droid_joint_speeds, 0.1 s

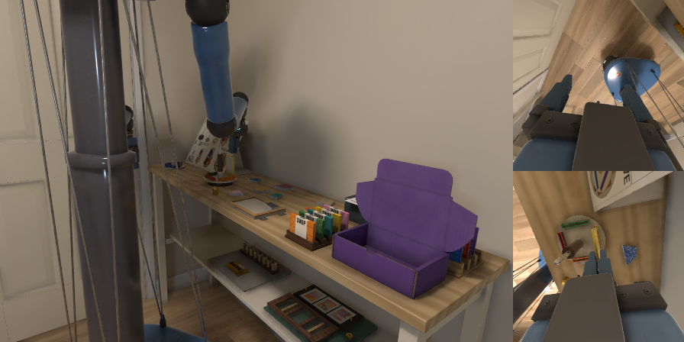R joints -15 19 90 9 -100 -42, 556 -52 990, 11 19 -98, 86 -51 0, 7. L joints 29 -9 112 0 -104 -35, 343 360 922, 0 0 -100, -10 -99 0, 94. Torso joints 806. Base. Camera -773 -723 1253, 90 38 -23, 39 -92 2

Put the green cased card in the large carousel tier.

[0.40, -0.38, 0.52, -0.03, -0.23, -0.38, 0.91, 0.01, 0.01, -0.01, 0.00, 0.00, -0.01, 0.00, 0.000, 0.000, 0.000, 0.00]
